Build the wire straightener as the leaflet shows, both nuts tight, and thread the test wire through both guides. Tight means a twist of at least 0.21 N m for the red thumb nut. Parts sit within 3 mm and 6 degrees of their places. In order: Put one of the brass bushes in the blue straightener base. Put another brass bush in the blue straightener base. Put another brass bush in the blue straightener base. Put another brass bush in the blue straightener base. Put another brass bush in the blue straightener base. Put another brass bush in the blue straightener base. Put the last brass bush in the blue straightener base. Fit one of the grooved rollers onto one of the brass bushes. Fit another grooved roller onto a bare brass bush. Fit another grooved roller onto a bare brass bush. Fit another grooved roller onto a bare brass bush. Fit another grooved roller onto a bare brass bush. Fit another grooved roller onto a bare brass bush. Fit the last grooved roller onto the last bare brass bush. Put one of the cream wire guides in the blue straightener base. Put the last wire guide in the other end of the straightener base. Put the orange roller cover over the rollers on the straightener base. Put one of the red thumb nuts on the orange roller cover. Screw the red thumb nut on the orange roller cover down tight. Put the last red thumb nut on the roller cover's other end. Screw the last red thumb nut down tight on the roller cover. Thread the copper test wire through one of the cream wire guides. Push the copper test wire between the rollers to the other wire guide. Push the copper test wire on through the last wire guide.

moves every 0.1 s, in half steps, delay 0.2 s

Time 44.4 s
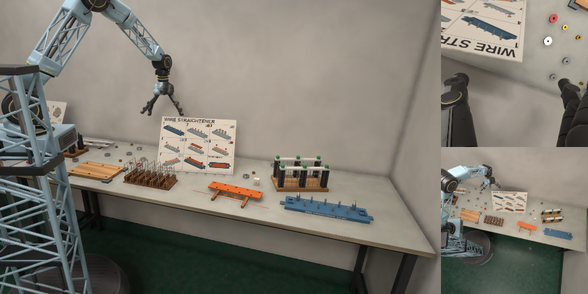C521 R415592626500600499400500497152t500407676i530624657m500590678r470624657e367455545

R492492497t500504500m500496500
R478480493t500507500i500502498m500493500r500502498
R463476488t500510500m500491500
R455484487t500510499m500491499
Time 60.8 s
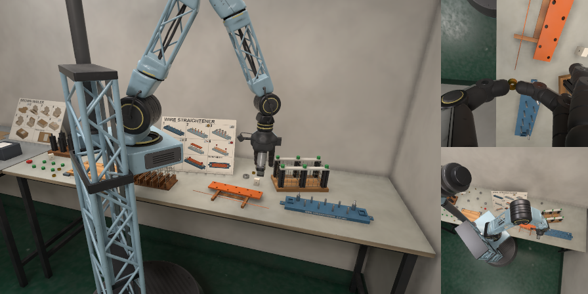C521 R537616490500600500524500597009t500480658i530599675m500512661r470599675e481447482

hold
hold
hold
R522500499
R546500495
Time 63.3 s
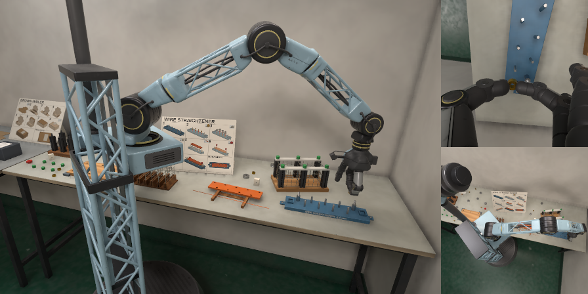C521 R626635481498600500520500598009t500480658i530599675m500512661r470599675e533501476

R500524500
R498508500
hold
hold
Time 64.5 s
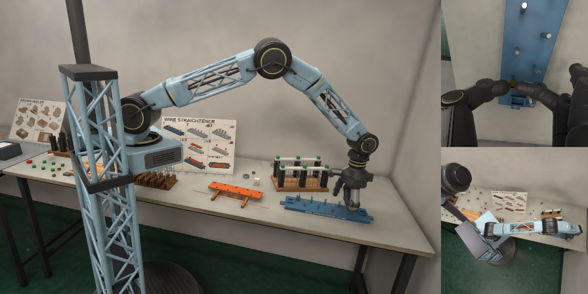C521 R627650482500600500520500598009t500480658i530599675m500512661r470599675e537510476

R500512500
hold
hold
hold
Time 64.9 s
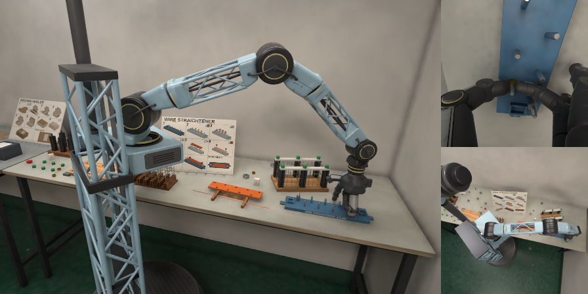C521 R627655482500600500520500598009t500480658i530599675m500512661r470599675e538511476

Rt500503499m500495498
Rt500500499m500499500
R498498500t500499500m500501500
hold
R500496500t500498500m500502500
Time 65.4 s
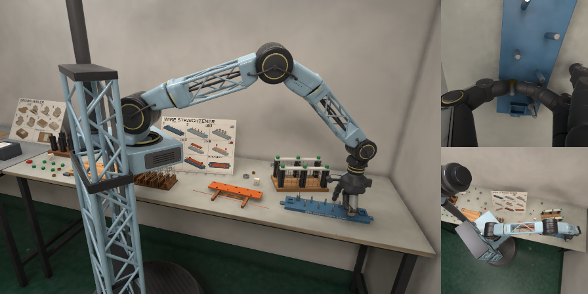C521 R627655482500600500520500598009t500480658i530599675m500512661r470599675e538511476

R500490500t500496500i500512492m500507500r500512492
R500470502t500493500i500519488m500510500r500519488
R496448504t500491500i500519487m500511499r500519487
R489422511500498500500t500492501i500513490m500510500r500513490
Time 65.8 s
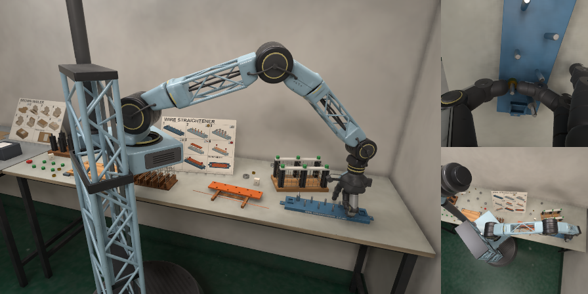C521 R627653482500600500520500598016t500477658i530605671m500516661r470605671e537509476

R481406519t500496500m500506500
R470402534500496502500t500499500i500505496m500503500r500505496
R457412549498494502500t500501499i500505496r500505496
R446426562i500504496r500504496
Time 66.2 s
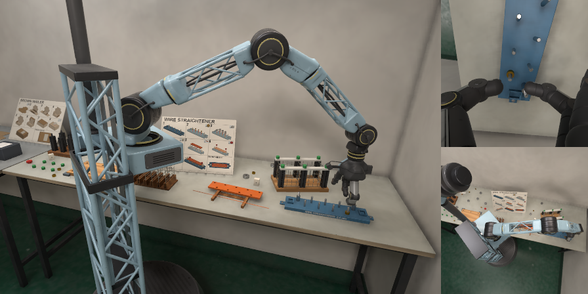C521 R624636485501600500518499598034t500469658i530620661m500527660r470620662e530495478

R438438570500496502500
R433452576500494502500i500503497r500503497
R431464579500494502500i500503497r500503497
R427472583500496502500
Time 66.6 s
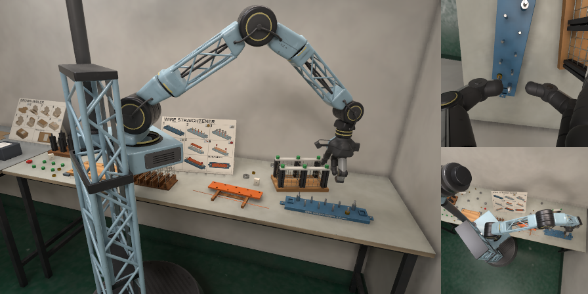C521 R611620499501600500514500599034t500470657i530621660m500527660r470621660e519479485

R427480581500496502500
R425488581500496502500i500503497r500503497
R425492583500494502500
R425494585500494502500i500503497r500503497
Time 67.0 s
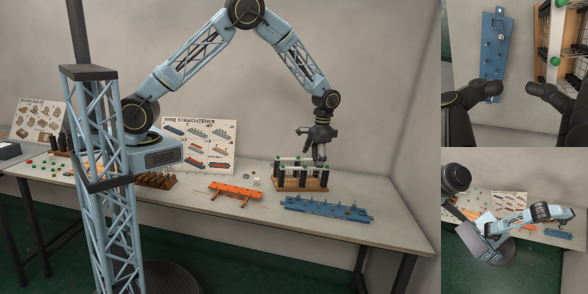C521 R595615517501600500511500599034t500470657i530620661m500527660r470620661e510469493

R425498585502496502500i500503497r500503497
R425504583502496502500i500503497r500503497
R425508583500494500500i500503497r500503497
R425512583500494500500i500503497r500503497
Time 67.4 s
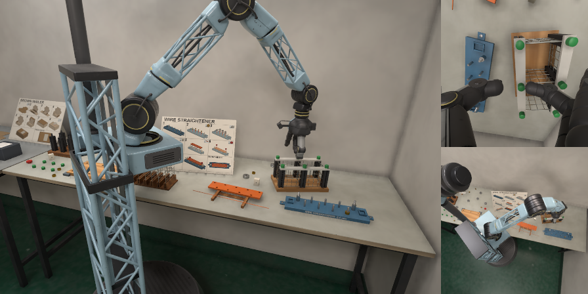C521 R579614535500600500507500600034t500470657i530618663m500527660r470618663e503463502

R427518583500494502500
R429526579500496502500r500505496
R431536579500496500500
R431546577500494500500i500506495r500506495
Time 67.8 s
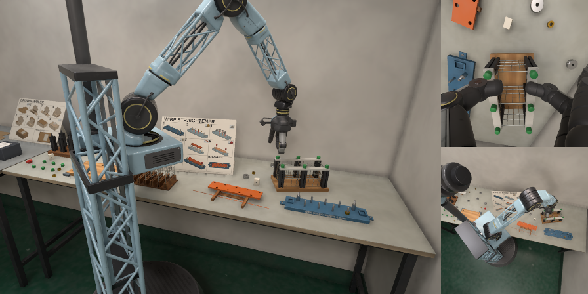C521 R563618553500600500503500600034t500470657i530616665m500527660r470616665e498461513

R436556570r500505496
R446572560502496502500r500504496
R455584551502494500500i500505496
R468592536i500505496
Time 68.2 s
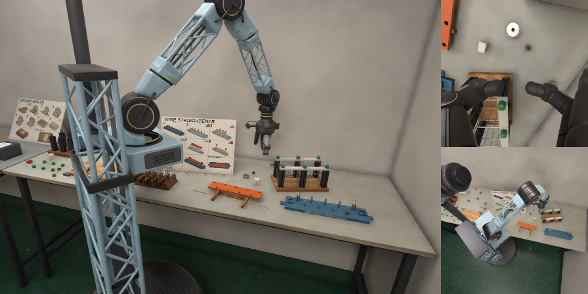C521 R548629569500600499500501600034t500470657i530618663m500527660r470622659e499467526

R477594523502496500500i500505496
R489578511i500504496
R498556502
R498528502i500503497
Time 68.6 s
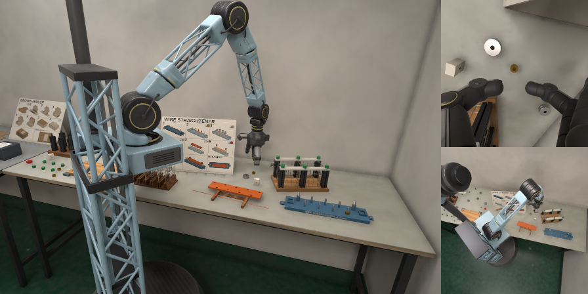C521 R542649576500600500497500600034t500470657i530623659m500528660r470624657e506478537

hold
Ri500505496
hold
R502502498t500502501i500502498m500498500
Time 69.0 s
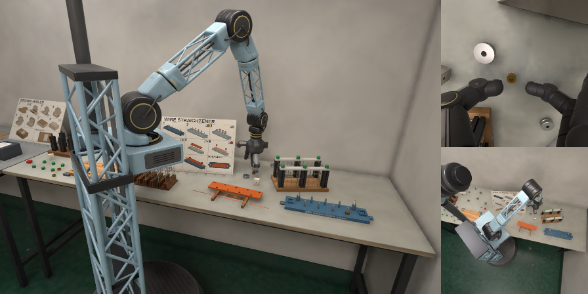C521 R542654576500600500497500600034t500470657i530622659m500528660r470624657e507481538

R500512496t500505501m500495500
R500522496t500505500m500495500
R498522496m500495500
R500518496t500503500m500495500
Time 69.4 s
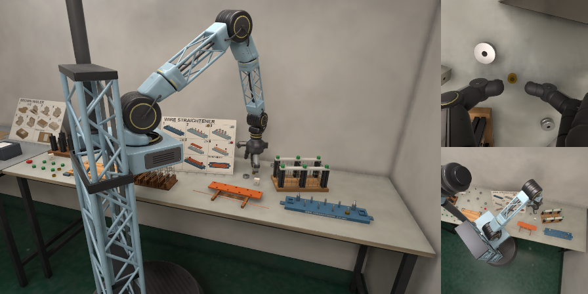C521 R542656575500600500497500600028t500473658i530625657m500525660r470624657e508483539

Rt500503500m500495500
Rt500503500m500495500
Rt500504500m500495500
Rt500504500m500495500
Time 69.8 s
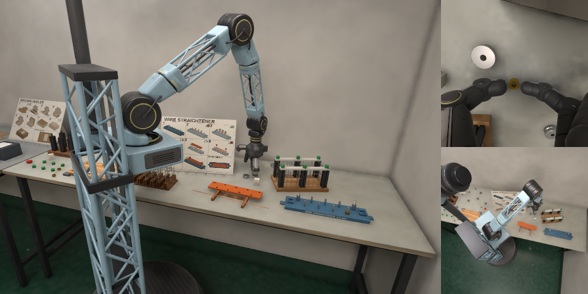C521 R542659575500600500497500600019t500477658i530625657m500519660r470624657e509484540

Rt500504500m500495500
Rt500505499m500495500
Rt500500499m500499499
Rt500501498i500498501m500496498r500499501
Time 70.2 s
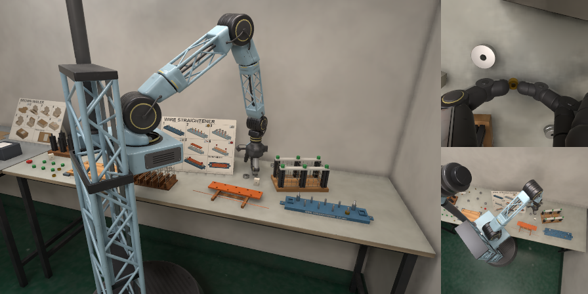C521 R542659575500600500497500600010t500480659i530625657m500514661r470624657e509484540

R500502500t500503497i500494505m500494496r500494505
R500498500i500493506m500493496r500493506
R500486500t500505498i500492506m500492496r500492506
R500468498i500492506r500492506
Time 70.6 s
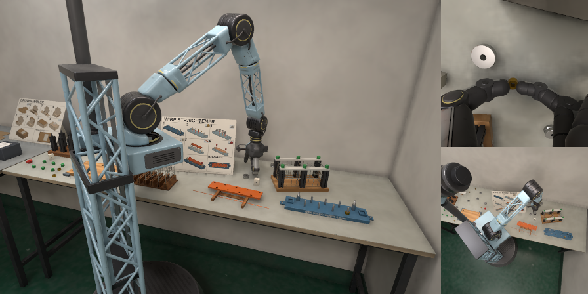C521 R542659575500600500497500600010t500480658i530622659m500513660r470623658e509484540

R502442496498502500500t500506497i500492506r500492506
R506420494i500492505m500492496r500492505
R513406489500504500500i500492505r500492505
R521402479500506500500i500492505m500492496r500492505
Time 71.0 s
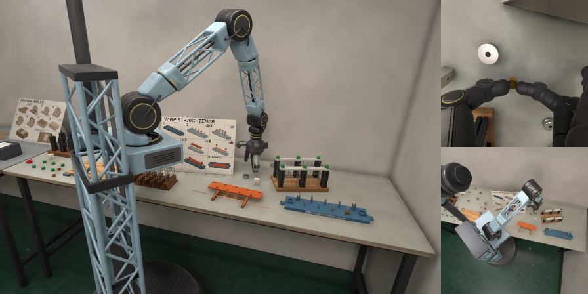C521 R542650574500600500498500600009t500480658i530611667m500512660r470611667e504476535

R532404468500506502500i500492505r500492505
R539412459500506502500i500492504r500492504
R551424449500506502500
R560434440500506500500i500496502r500495502
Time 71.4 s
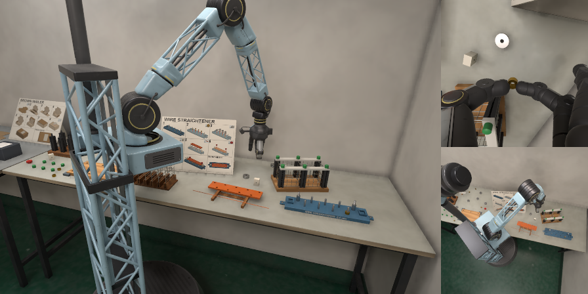C521 R547629569500600500501500600009t500480658i530601673m500512660r470602673e497464522

R566446436500506500500i500497501r500496502
R568458430498506502500
R574468427498508500500
R575478425500508500500
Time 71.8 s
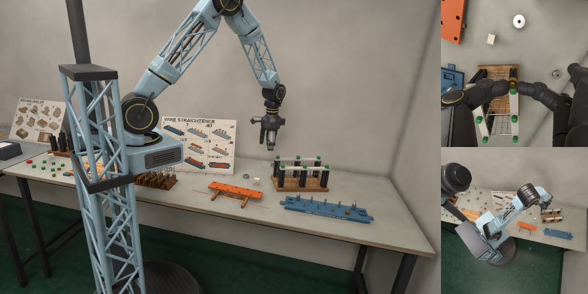C521 R560615556500600501506499600009t500480658i530595676m500512660r470595676e497460511

R575486425500506500500
R575490423500506500500
R575496423500508500500
R575498423500508498500
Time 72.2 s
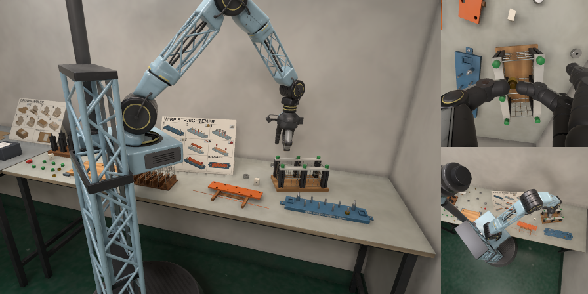C521 R577611540500600500511500599009t500480658i530595676m500512660r470594677e502462502

R575500423498506498500
R575500425498506500500
R575500425500506500500
R575500423500506498500
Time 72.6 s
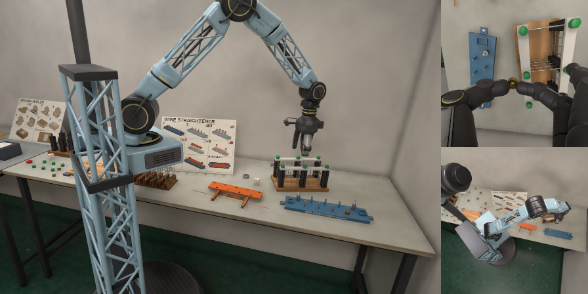C521 R593610523500600500516500599009t500480658i530595676m500512660r470594677e510468494

R573504423500506498500
R573512425500508498500
R572530427500508498500
R564548436500506498500
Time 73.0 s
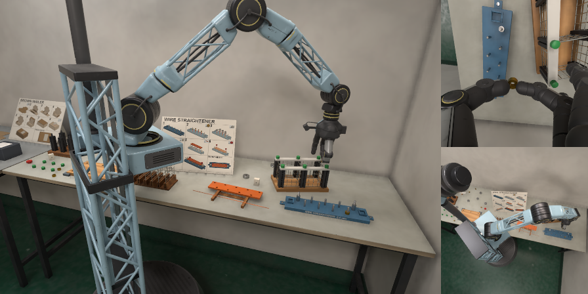C521 R608610508500600500520500598009t500480658i530595676m500512660r470594677e516474488

R547570453500506498500
R528590472500506498500
R513600487498504498500
R504596496498504498500
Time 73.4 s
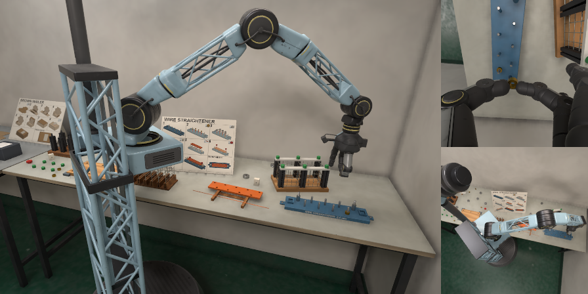C521 R622623494499600501526500597009t500480658i530595676m500512660r470594677e528491482

R498576502
R496554504
R498526502
hold
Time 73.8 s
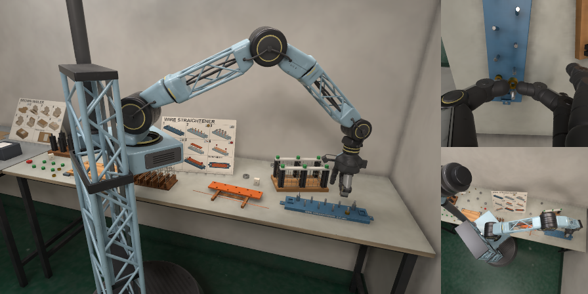C521 R623642493500600500528500596009t500480658i530595676m500512660r470594677e534501483

hold
hold
R500508502
R502516504
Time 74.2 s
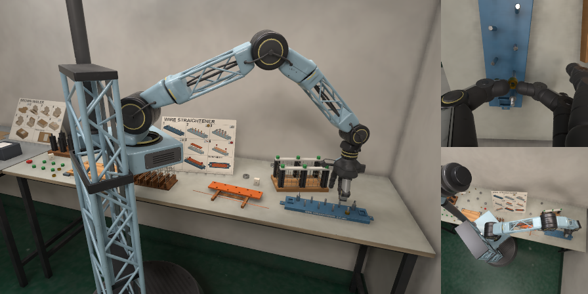C521 R623644493500600500528500596009t500480658i530595676m500512660r470594677e534501483

R500520504
R500520502
R500524500
R500532500
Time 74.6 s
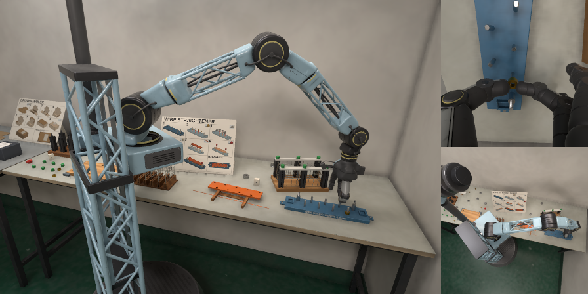C521 R623647493500600500528500596009t500480658i530595676m500512660r470594677e535503483

R500532500
R500524500
R500512500
hold
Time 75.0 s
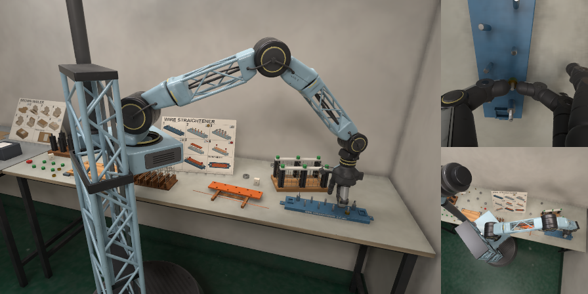C521 R623654493500600500528500596009t500480658i530595676m500512660r470594677e537508483

hold
R498500500
Rt500505498m500494497
Rt500502499m500498499
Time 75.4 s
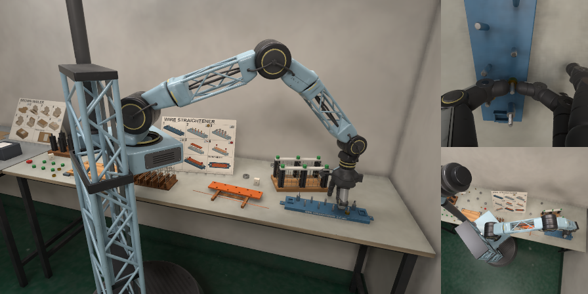C521 R623655493500600500528500596009t500480658i530595676m500512660r470594677e537509483

R500498500t500499500m500501500
hold
R500496500t500498500m500501500
R500496500t500498500i500505497m500503500r500506497
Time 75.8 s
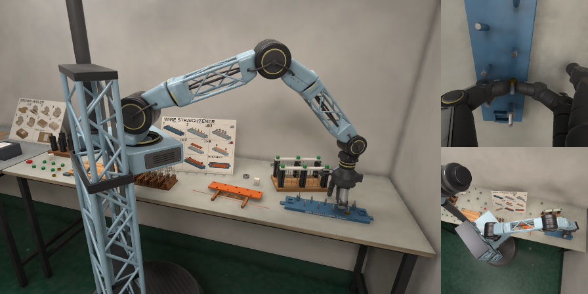C521 R623655493500600500528500596010t500480658i530595676m500513660r470594677e537509483

R500492500t500495500i500517491m500508500r500517491
R500472500t500493500i500520488m500510500r500517491
R498448500t500490501i500516490m500511500r500516490
R496420500t500494500i500512491m500508500r500514490
